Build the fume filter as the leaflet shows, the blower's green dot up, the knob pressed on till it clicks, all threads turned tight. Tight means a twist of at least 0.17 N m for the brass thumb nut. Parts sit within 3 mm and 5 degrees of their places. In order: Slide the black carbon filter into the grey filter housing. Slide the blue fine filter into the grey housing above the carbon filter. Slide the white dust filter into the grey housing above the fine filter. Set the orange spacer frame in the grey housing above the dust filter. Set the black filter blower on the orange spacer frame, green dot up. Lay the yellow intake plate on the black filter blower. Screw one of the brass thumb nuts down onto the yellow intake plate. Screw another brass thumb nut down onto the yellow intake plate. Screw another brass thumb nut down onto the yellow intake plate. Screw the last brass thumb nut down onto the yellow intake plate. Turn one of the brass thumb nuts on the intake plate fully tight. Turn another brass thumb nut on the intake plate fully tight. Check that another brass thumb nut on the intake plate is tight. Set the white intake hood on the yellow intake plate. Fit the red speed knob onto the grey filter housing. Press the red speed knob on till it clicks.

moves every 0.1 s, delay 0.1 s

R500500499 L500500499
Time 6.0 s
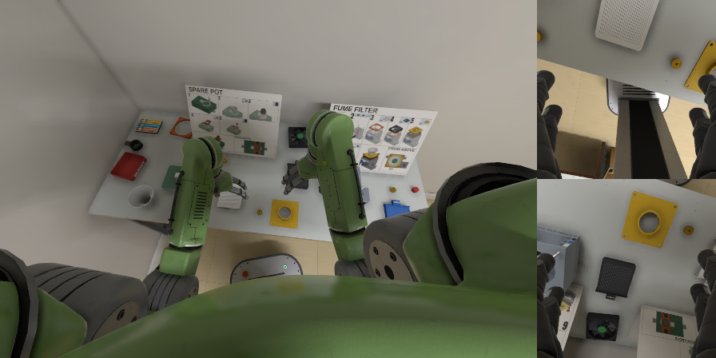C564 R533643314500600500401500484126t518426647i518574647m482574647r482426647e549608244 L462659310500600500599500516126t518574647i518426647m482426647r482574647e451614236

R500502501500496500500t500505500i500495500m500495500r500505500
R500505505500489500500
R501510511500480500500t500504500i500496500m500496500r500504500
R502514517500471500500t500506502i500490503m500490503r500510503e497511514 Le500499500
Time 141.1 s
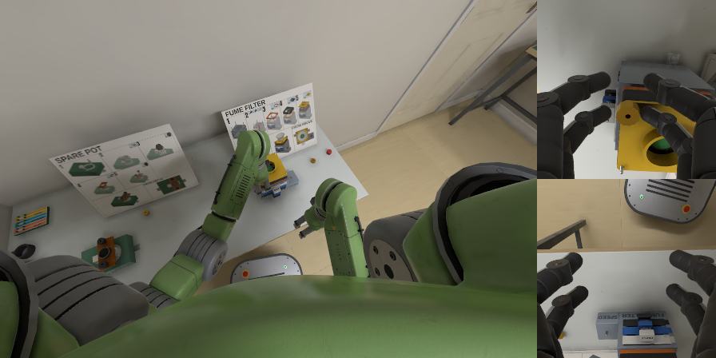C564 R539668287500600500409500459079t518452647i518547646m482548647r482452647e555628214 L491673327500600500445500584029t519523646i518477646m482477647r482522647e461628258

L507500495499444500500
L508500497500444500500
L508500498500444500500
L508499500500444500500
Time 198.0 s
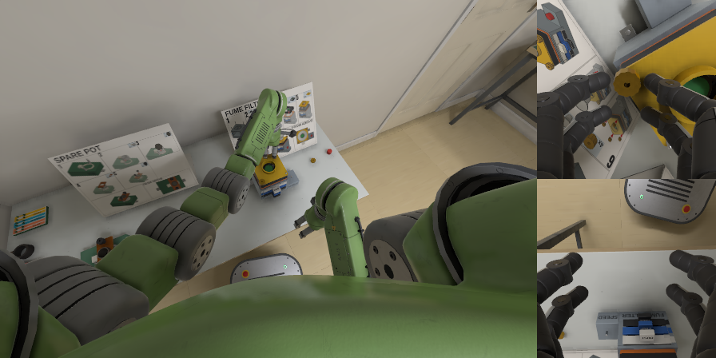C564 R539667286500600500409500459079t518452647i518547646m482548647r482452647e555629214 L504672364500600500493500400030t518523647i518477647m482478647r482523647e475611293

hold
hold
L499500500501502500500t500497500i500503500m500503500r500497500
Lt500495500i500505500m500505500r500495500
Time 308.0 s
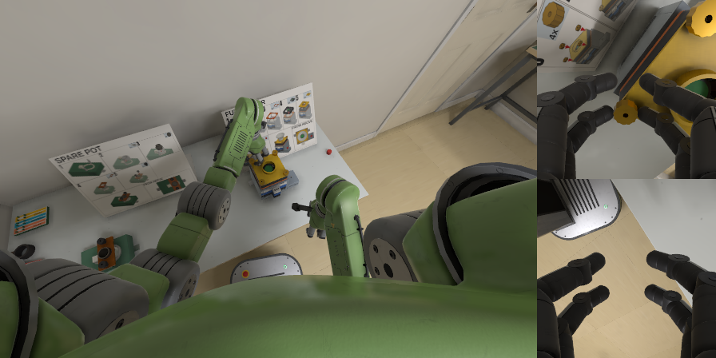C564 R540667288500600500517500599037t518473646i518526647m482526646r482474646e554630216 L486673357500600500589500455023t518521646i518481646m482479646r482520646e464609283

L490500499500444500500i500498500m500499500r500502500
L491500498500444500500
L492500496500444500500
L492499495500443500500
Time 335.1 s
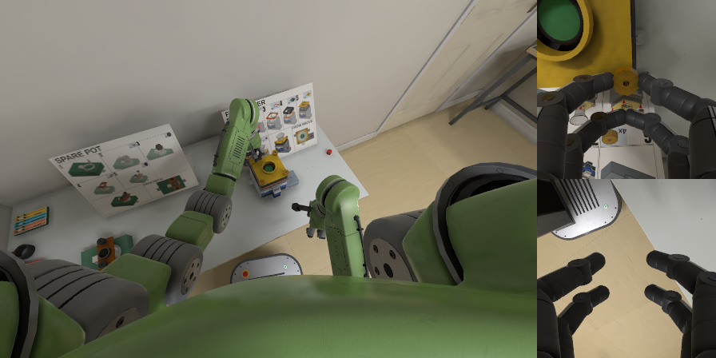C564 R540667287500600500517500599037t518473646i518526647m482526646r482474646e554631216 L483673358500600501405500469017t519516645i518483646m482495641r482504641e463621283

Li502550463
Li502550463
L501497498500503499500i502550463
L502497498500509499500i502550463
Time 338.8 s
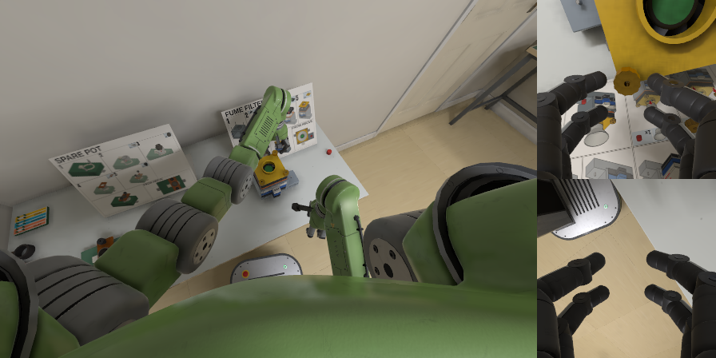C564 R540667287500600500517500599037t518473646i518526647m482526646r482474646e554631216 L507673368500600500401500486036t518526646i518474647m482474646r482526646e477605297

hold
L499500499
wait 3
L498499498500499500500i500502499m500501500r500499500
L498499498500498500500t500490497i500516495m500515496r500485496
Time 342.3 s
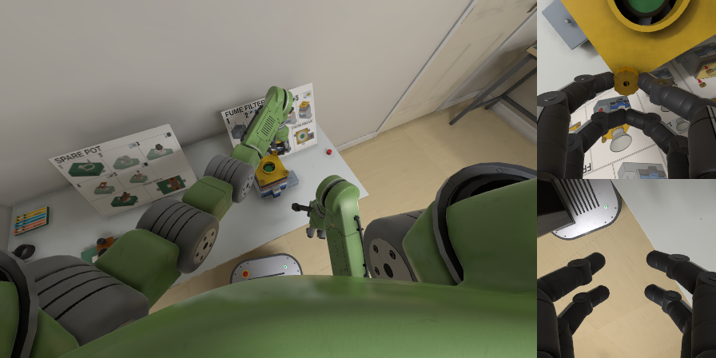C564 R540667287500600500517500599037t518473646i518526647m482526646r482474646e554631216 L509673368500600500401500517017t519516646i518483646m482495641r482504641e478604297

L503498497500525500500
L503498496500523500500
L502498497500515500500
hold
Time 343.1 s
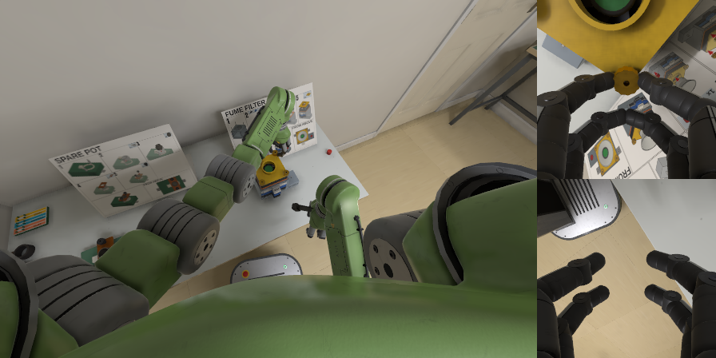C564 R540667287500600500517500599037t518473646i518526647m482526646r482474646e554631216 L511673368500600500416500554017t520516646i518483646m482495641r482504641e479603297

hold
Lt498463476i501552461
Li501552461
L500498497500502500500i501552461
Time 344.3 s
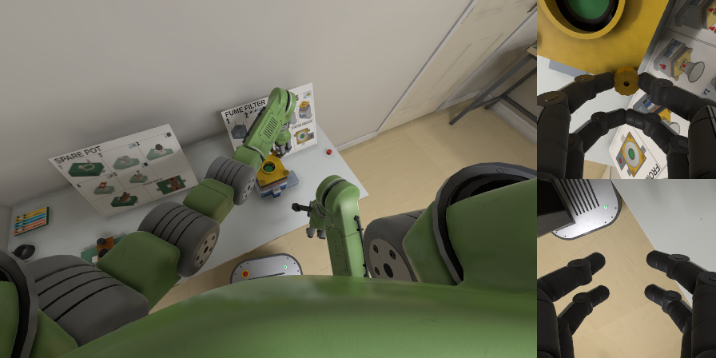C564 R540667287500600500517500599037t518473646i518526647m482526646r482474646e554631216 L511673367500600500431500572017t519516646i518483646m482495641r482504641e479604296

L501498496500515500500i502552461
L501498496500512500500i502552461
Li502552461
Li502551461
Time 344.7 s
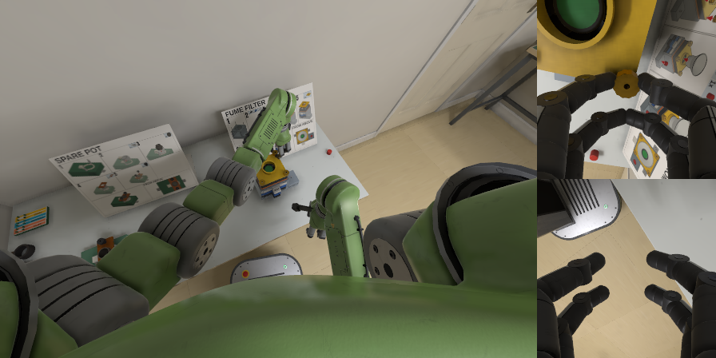C564 R540667287500600500517500599037t518473646i518526647m482526646r482474646e554631216 L511673366500600500442500582016t518516646i518484646m482495641r482504641e479604296

Li502551461
Lt500470483i502542474m500529480r500471480
Lt500489496i501516494m500511495r500489495
L502497500500499500500t500501500i500500501m500500501r500500501
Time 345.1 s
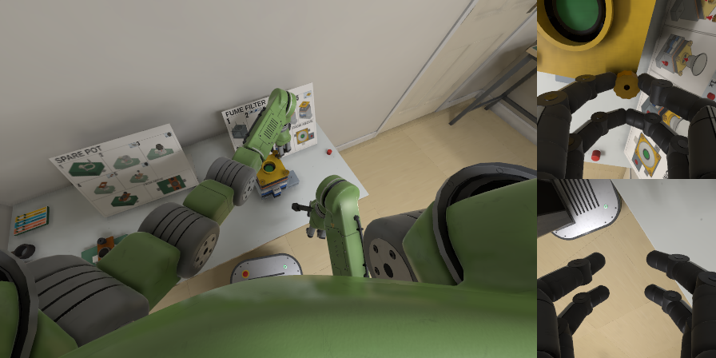C564 R540667287500600500517500599037t518473646i518526647m482526646r482474646e554631216 L512673366500600500443500582016t518516646i518484646m482495641r482505641e479604296

L502498500t500501500i500499500m500499500r500501500
Lt500501499i500499499m500499499r500501499
Lt500500499i500499499m500499499r500501499
Lt500504500i500495500m500493501r500507501
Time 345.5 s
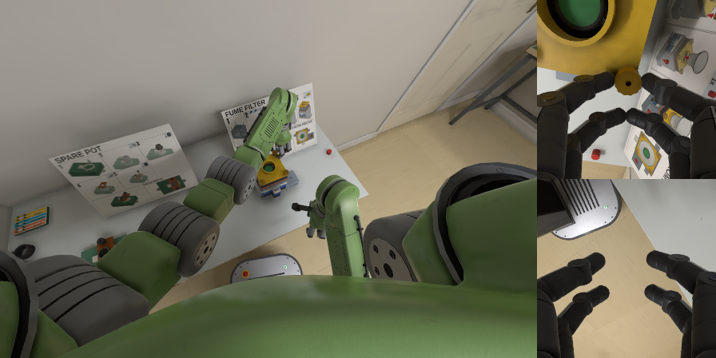C564 R540667287500600500517500599037t518473646i518526647m482526646r482474646e554631216 L512673366500600500442500582023t518520646i518481647m482493642r482507642e479604297

Lt500508500i500491500m500486503r500514503
L499497498t500508500i500493500m500485504r500515504
L499490498t500503500m500488503r500512503
L498481498t500499500
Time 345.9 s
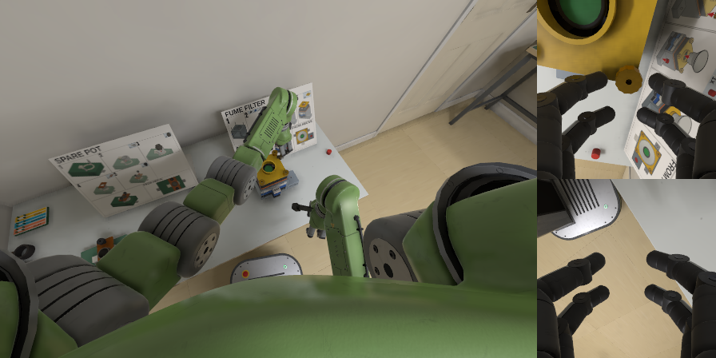C564 R540667287500600500517500599037t518473646i518526647m482526646r482474646e554631216 L512672366500600500442500581038t518528646i518474647m482479645r482521645e479604296

L497476494500502500500m500496501r500504501
L496476489500505500500
L493484480500509500500
L490492472500513500500
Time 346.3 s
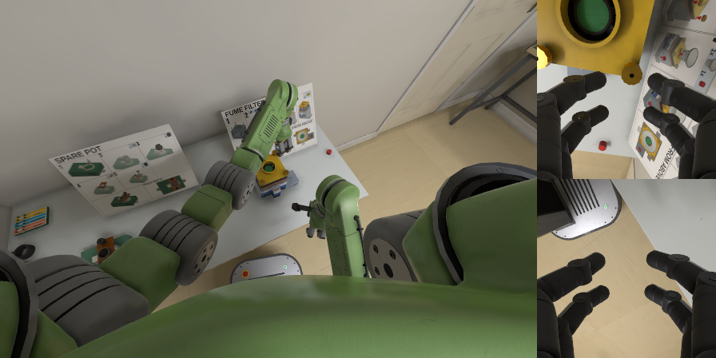C564 R540667287500600500517500599037t518473646i518526647m482526646r482474646e554631216 L511663364500600500446500584037t518527646i518473647m482474647r482526647e478605294

L488498466499516500500
L487499463499518500500
L487500462499519501500
L487501462500519501500
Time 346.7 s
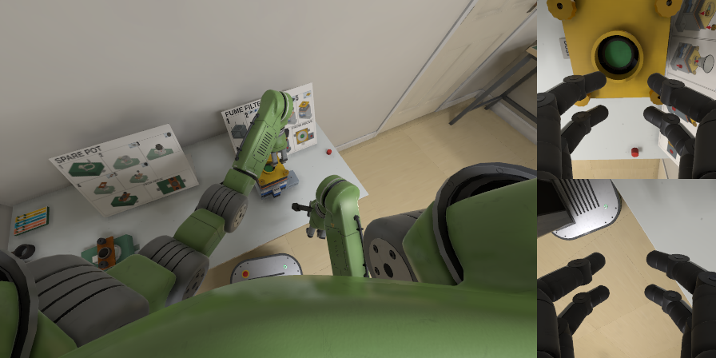C564 R540667288500600500517500599037t518473646i518526647m482526646r482474646e554631216 L506662350501600501467500594037t518527646i518473647m482474647r482526647e474614283

L487500462499519500500
L487501463499518500500
L489503468499516501500
L491508474499513501500
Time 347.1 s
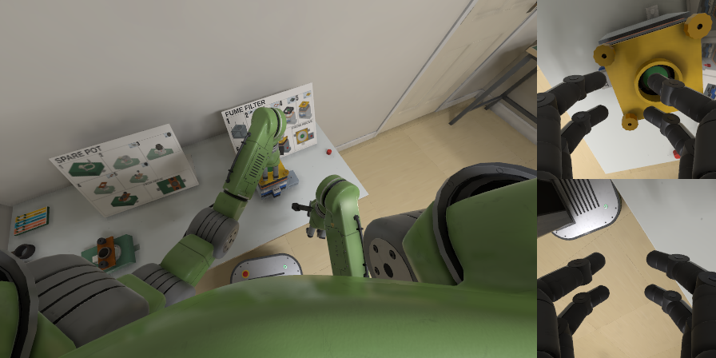C564 R540667288500600500517500599037t518473646i518526647m482526646r482474646e554631217 L501662335501600501493499600037t518526646i518473647m482474647r482526647e468620270

L494515483499508500500
L497522491500504500500
L498522496500502500500
L499517499
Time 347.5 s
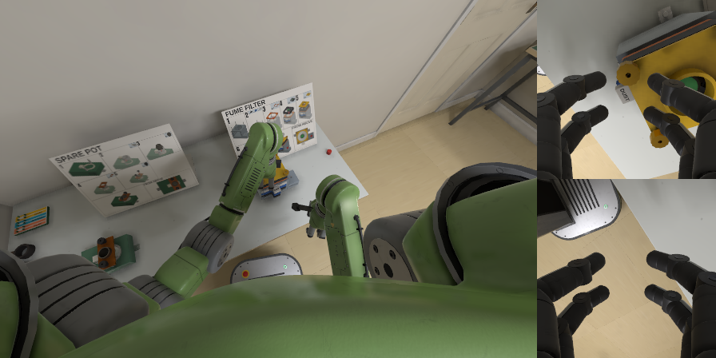C564 R540667288500600500517500599037t518473646i518526647m482526646r482474646e554631217 L499669329500600500503500600037t518526646i518473647m482474647r482526647e465624263

L500510499
hold
hold
L499499499
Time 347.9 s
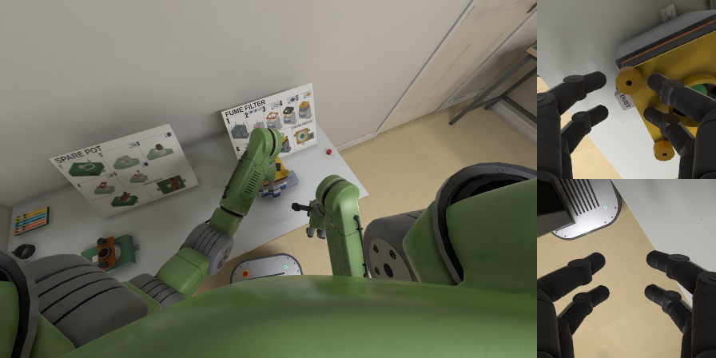C564 R540667288500600500517500599037t518473646i518526647m482526646r482474646e554631217 L499673329501600500504500600037t518526646i518473647m482474647r482526647e464626262

hold
hold
L499500500
L499501500
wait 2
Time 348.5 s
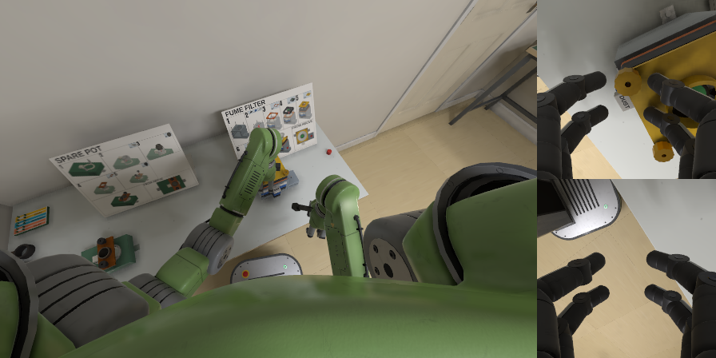C564 R540667288500600500517500599037t518473646i518526647m482526646r482474646e554631217 L499673329500600500504500600037t518526646i518473647m482474647r482526647e464626262

hold
L500499500500499500500t500499500i500502500m500502500r500498500
L500499500500497500500t500490497i500515495m500515495r500485495
L500499500500498500500t500498500i500502500m500502500r500498500
Lt500492498i500512497m500512497r500488497
L500499499t500503502i500495502m500494502r500506502
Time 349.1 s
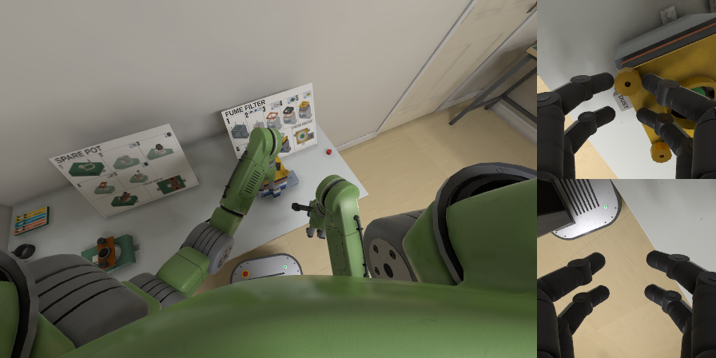C564 R540667288500600500517500599037t518473646i518526647m482526646r482474646e554631217 L499673329500600500501500600024t518521645i518481645m482482645r482518645e465626262

hold
Li500494502
Li500498501
L499500500500499500500t500497500i500503500m500503500r500497500
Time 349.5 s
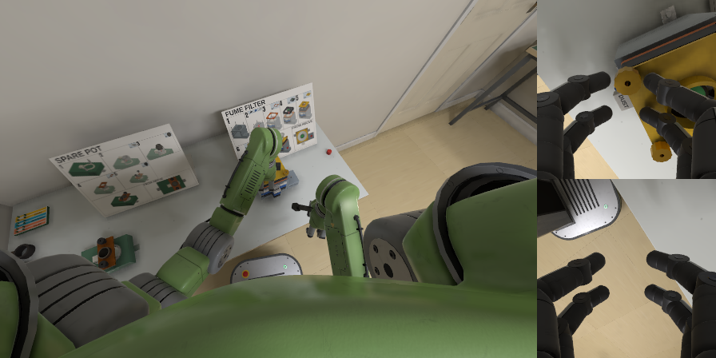C564 R540667288500600500517500599037t518473646i518526647m482526646r482474646e554631217 L499673329500600500501500600031t518523647i518477647m482478646r482522646e465626262

L500500501500489500500t500494499i500506499m500509500r500491500
L500499502500480500500i500506499m500510500r500494500
L500499502500484500500t500495500i500506500m500505500r500495500
Lt500501500i500505500m500503500r500496500
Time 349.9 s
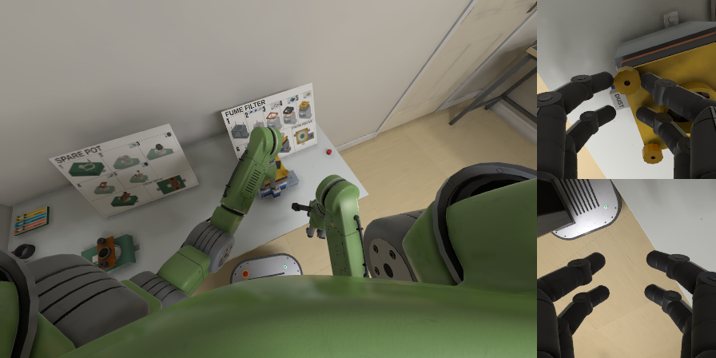C564 R540667288500600500517500599037t518473646i518526647m482526646r482474646e554631217 L499673330500600500487500599023t518519646i518481646m482484647r482517647e465626263

Lt500493497i500511496m500510496r500489496
L500500499500501500500t500478490i500531484m500530484r500470484
Lt500466480i500546468m500542468r500458469
L500499499500503500500t500464477i500548464m500538468r500462469
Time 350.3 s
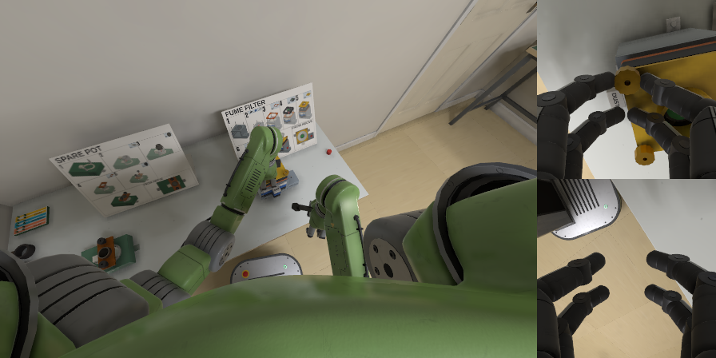C564 R540667288500600500517500599037t518473646i518526647m482526646r482474646e554631217 L499673331500600500482500598019t518518646i518483646m482495643r482506643e465626263

L500499497500514500500t500463477i500549463m500538468r500462469
L500498494500525500500m500538469
L499498493501531500500
L499499493501531500500t499464478
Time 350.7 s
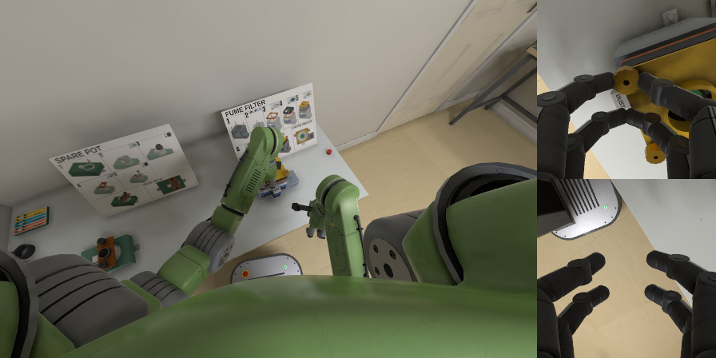C564 R540667288500600500517500599037t518473646i518526647m482526646r482474646e554631216 L500673329500600499500501600017t519516645i518483646m482496642r482505642e465626262

L499499495500520500500
L499499497500508500500
hold
hold
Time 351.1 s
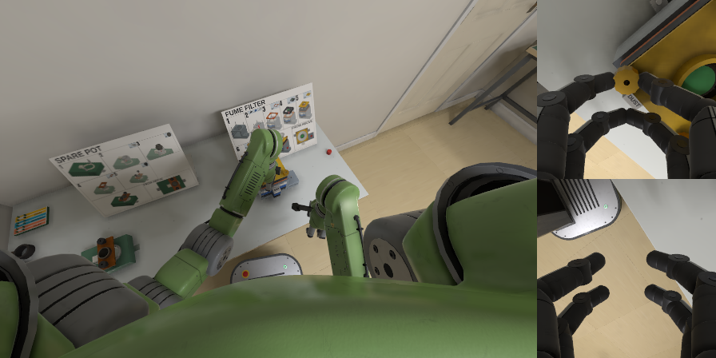C564 R540667288500600500517500599037t518473646i518526647m482526646r482474646e554631216 L499673328500600500529500596017t519516645i518483646m482496642r482505642e464625261

L499499497500508500500
L498498496500515500500
L499498496500512500500
L499499498
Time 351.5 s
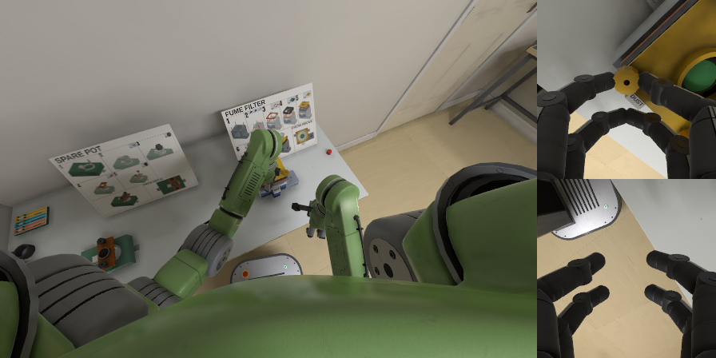C564 R540667288500600500517500599037t518473646i518526647m482526646r482474646e554631216 L499673328500600500538500592017t519516645i518483646m482496642r482505642e464625260

hold
hold
L499499497500509500500
L498499496500515500500
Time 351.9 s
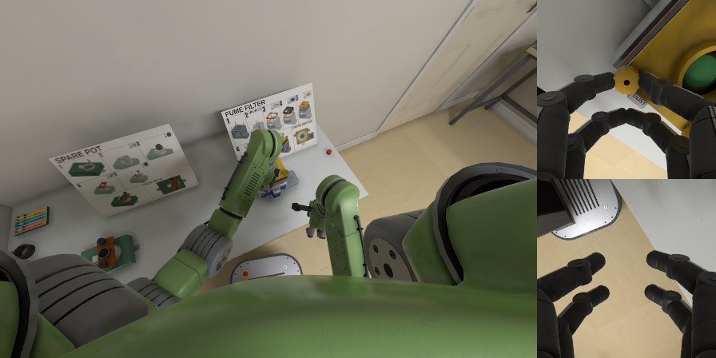C564 R540667288500600500517500599037t518473646i518526647m482526646r482474646e554631216 L499673328500600500542500591017t520516645i518483646m482496642r482505642e464625260

L498499496500512500500
hold
L499499498
Li501549463
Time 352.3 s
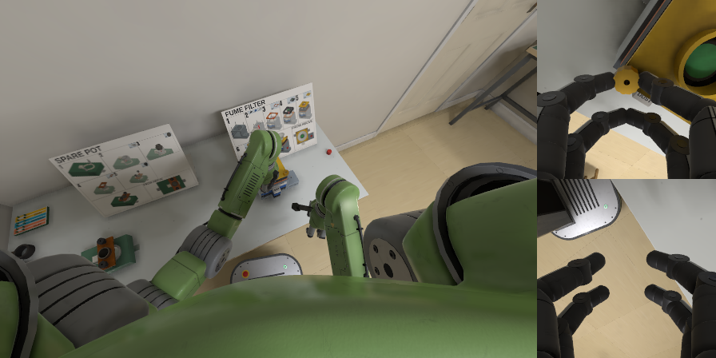C564 R540667288500600500517500599037t518473646i518526647m482526646r482474646e554631216 L499673327500600499553500585017t520516645i518483646m482496642r482505642e464624260

Lt499472485i501541475m500531479r500470479
Lt499490496i501516494m500512494r500488494
Lt500501500i500500501m500500501r500500501
Lt500501500i500499500m500499500r500501500
Lt500501499i500498499m500499499r500501499
Lt500501499i500498499m500499499r500501499
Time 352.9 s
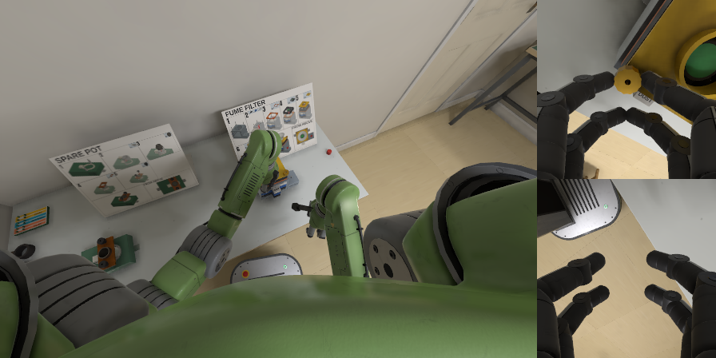C564 R540667288500600500517500599037t518473646i518526647m482526646r482474646e554631217 L499673327500600499554500584022t520519646i518481647m482493644r482507643e464624260

Lt499504500i500495500m500493501r500507501
Lt499509501i500493501m500485503r500515503
L500498499t499507501m500484503r500515503
L499490499501499500500t499503500m500488502r500512502
L500482499t499499500m500493501
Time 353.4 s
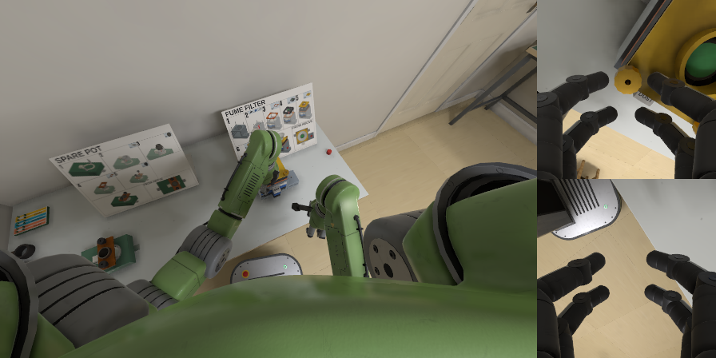C564 R540667288500600500517500599037t518473646i518526647m482526646r482474646e554631217 L499673327500600499554500584036t519527646i518475647m482481645r482519645e464624260

L503476501500496500500r500504501
L507476504500492500500
L513483508500484500500
L520492512500477500500
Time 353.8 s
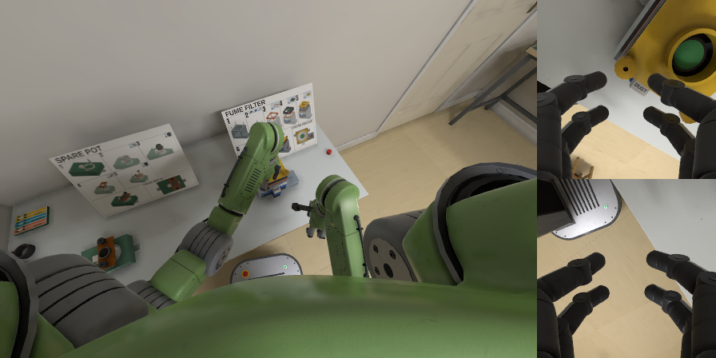C564 R540667288500600500517500599037t518473646i518526647m482526646r482474646e554631217 L500664328500600500549500587037t518526646i518474647m482474646r482526646e465621262

L527498517500469500500
L531499519500464500500
L532499519500463500500
L530499519500465500500
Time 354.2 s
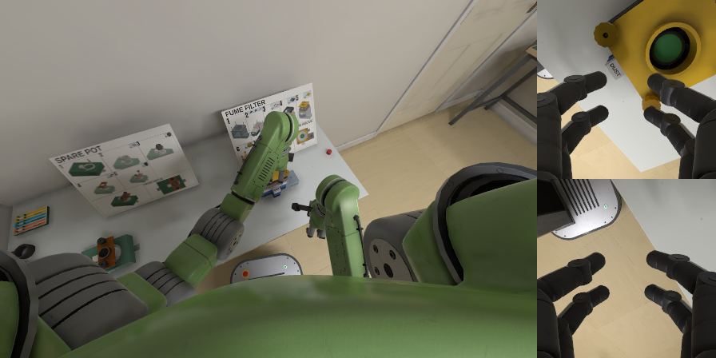C564 R540667288500600500517500599037t518473646i518526647m482526646r482474646e554631217 L511663334500600500509500600037t518526646i518474647m482474646r482526647e472619270

L524503515501471499500
L518507511501478499500
L510515505501486499500
L504520501501493499500
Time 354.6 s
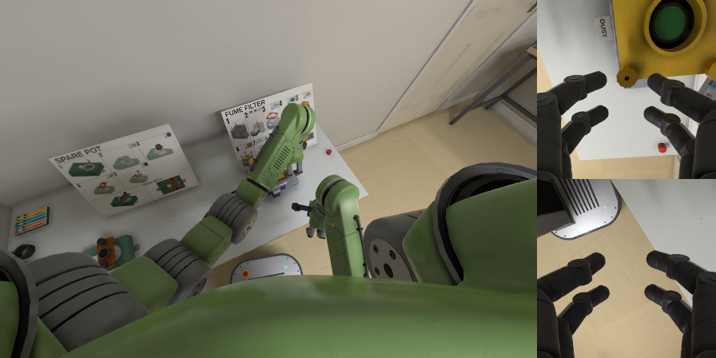C564 R540667288500600500517500599037t518473646i518526647m482526646r482474646e553631216 L521664341500600499467501594037t518526646i518474647m482474646r482526647e479616278

L500521499
L500516500
L499508500
L499502499500500500500
